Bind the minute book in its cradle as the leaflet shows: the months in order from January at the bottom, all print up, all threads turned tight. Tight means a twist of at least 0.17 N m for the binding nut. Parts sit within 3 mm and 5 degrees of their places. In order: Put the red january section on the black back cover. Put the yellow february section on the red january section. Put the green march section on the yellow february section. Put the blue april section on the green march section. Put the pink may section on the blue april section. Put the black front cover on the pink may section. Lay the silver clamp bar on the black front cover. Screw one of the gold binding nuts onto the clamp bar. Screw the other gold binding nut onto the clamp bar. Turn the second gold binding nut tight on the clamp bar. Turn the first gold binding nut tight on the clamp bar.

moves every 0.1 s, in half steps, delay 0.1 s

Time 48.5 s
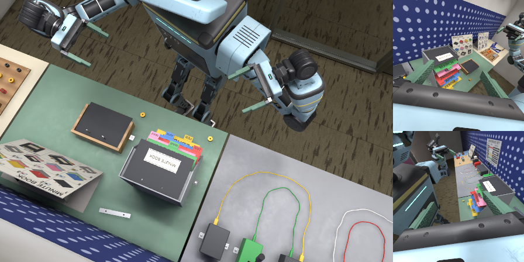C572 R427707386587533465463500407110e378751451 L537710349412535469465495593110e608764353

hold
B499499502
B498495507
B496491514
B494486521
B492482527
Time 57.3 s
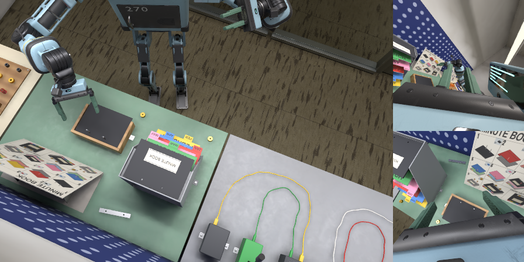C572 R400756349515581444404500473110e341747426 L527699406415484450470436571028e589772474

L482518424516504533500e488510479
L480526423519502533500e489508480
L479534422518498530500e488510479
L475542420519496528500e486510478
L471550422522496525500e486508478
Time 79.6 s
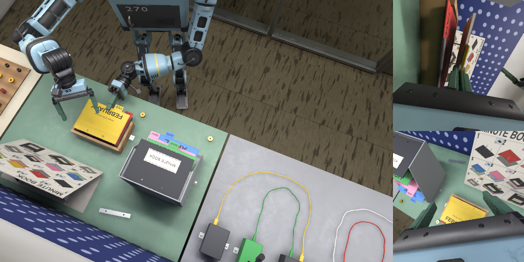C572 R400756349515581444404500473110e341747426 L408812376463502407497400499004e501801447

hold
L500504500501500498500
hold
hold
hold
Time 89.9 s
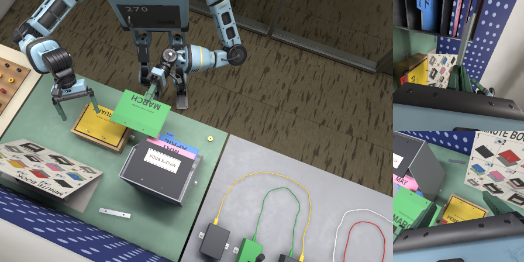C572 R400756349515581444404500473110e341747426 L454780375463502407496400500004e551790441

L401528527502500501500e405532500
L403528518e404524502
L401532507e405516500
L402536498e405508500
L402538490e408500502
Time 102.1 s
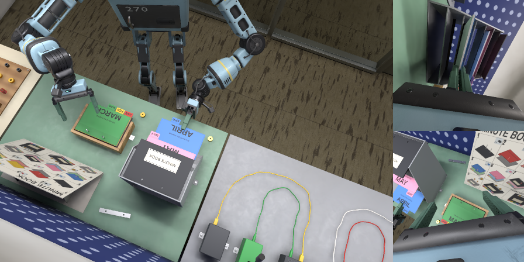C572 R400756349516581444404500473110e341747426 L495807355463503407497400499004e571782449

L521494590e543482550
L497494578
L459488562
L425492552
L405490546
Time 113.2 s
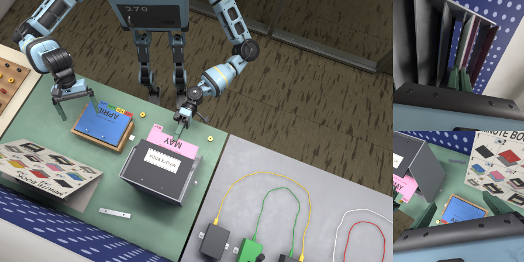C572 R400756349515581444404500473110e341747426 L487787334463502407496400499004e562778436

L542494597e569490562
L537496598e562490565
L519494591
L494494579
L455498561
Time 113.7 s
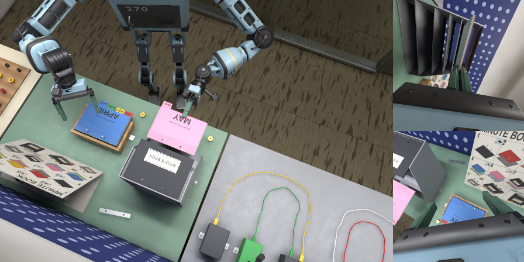C572 R400756349516581444404500473110e341747426 L495785360463502407496400499004e578775452

L420500549
L402498544e440546471
L399498544e430546468
L400498543e422548473
L398498541e414548477
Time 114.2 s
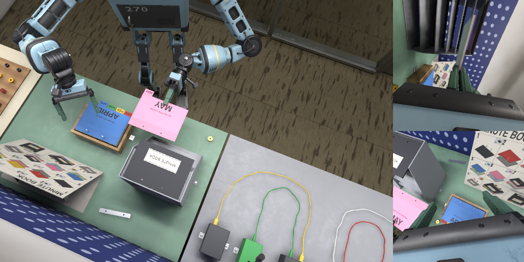C572 R400756349515581444404500473110e341747426 L472785373463502407496400499004e567785448

L398500539e409544481
L398500539e404542484
L396502538e399538488
L397504533e398530493
L397512519502500501500e397520494
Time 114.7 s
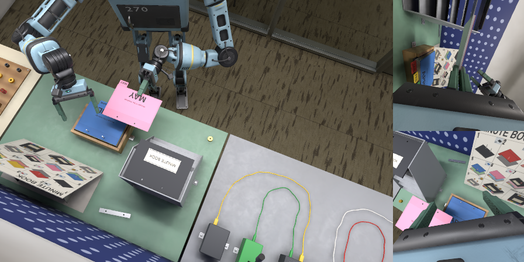C572 R400756349515581444404500473110e341747426 L441786384463502407496400500004e536798443

L397528501503502499500
L402542483503502499500
L408550471504502498500
L416554466506500499500
L427552469e426488495
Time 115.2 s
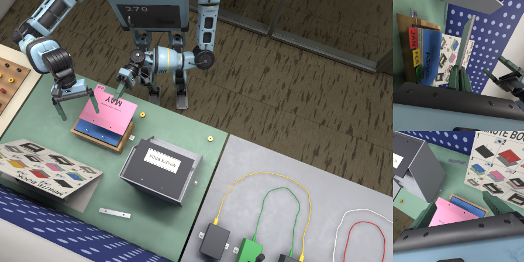C572 R400756349515581444404500473110e341747426 L417795380463504407495400497004e515800442

L450546477503502499500
L473536486
L490520493
hold
L500500500
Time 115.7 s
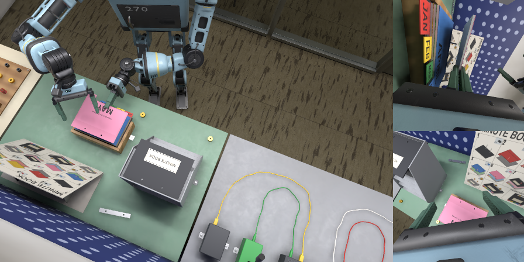C572 R400756349515581444404500473110e341747426 L408804376462506408495400495004e503798442

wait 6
L500506500500498500500
L499512502
L499512502
L500508500
L500508500
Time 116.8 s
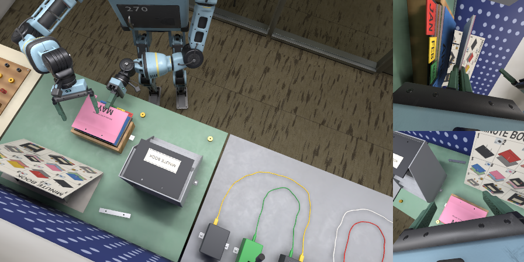C572 R400756349515581444404500473110e341747426 L408807376463507407495400495004e502798443

L500512500
L500514500
L500514500
L500510500
L500508500
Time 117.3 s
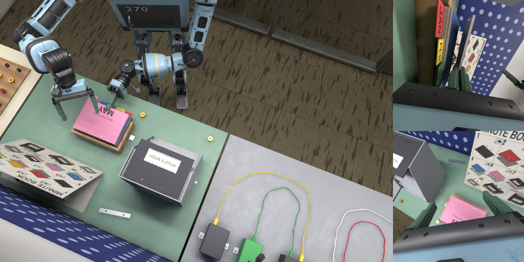C572 R400756349515581444404500473110e341747426 L408810376463506407495400495004e502799444

L500508500
L500508500
L500506500
hold
hold
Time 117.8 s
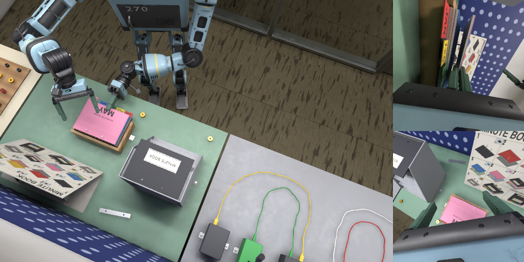C572 R400756349515581444404500473110e341747426 L408811376463505407496400496004e502799444

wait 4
L500498500
L501494498
L503492499
L503492499
L500496500
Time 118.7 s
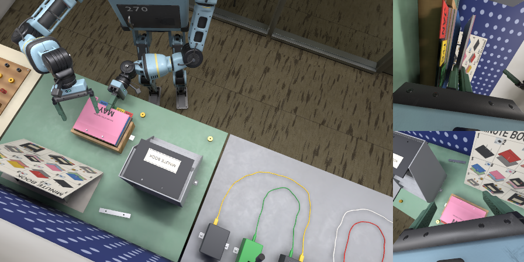C572 R400756349515581444404500473110e341747426 L408811376463507407495400495004e502799444

L500500500497498501500
L500504500
L500506500
L500506500
L500506500
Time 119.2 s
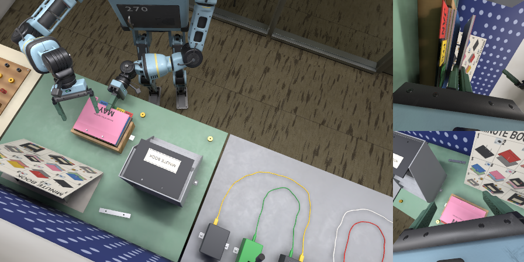C572 R400756349515581444404500473110e341747426 L408811376463505407495400496004e502799444

hold
hold
hold
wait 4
L501498498
L501492498
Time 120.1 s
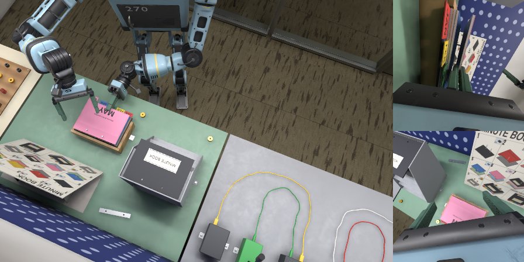C572 R400756349515581444404500473110e341747426 L408812376463505407496400497004e501799445

L501492498
L500492500500502500500
L500496500
L500500500
L497504501
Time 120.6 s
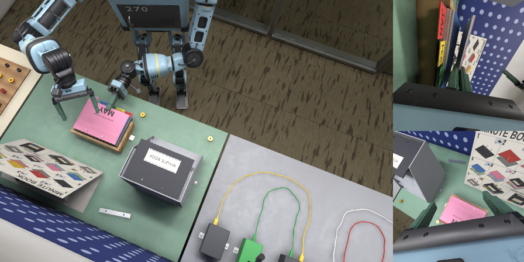C572 R400756349515581444404500473110e341747426 L408810375463506407495400495004e502799444

L497506501
L499506502
L500506500
hold
hold
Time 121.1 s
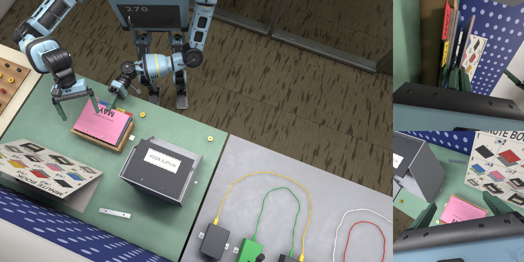C572 R400756349515581444404500473110e341747426 L408812376463506407495400496004e502799444

hold
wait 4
L501498498500500500500
L499496497503500499500
L499494497504500498500
L498496496504500498510
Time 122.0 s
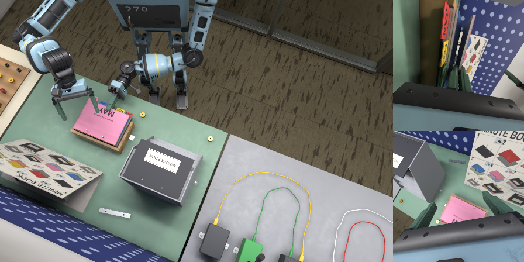C572 R400756349515581444404500473110e341747426 L408811376463508408495400494004e502799444

L499498494503500499509
hold
L500500500
hold
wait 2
L507500515
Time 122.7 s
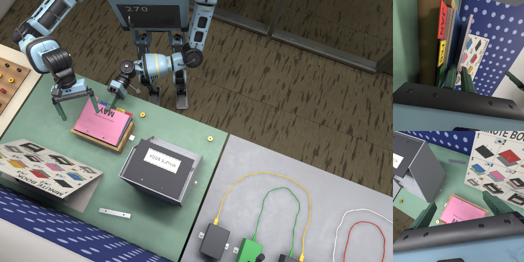C572 R400756349515581444404500473110e341747426 L408811375463510408494401492013e502799444

L514500529e518508505
L519498543
L526494547498500499515
L544484538
L563470517497500501500
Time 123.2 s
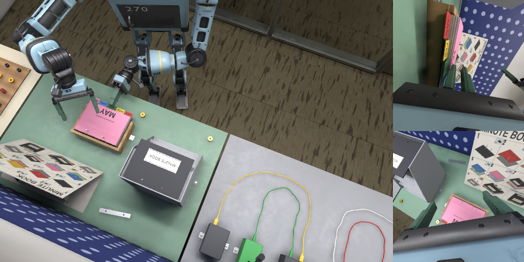C572 R400756349515581444404500473110e341747426 L412810383463510408493401492016e507802446

L578456489
L587450470497500501500e585484476
L591444461496500502500e587476473
L591446461e585472479
L591444463496500502500e585468483
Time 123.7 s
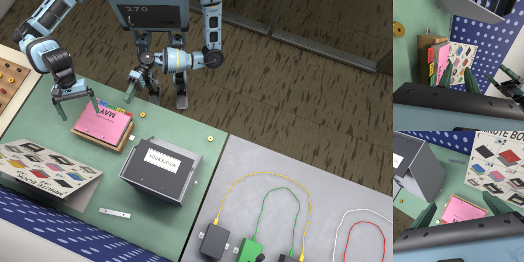C572 R400756349515581444404500473110e341747426 L433799381462508408494400494028e528800443

L591444463e585462486
L591446463497500501500e583460489
L589444462496500502500e582454494
L589446462e580450500
L589444462497500501500e578446503
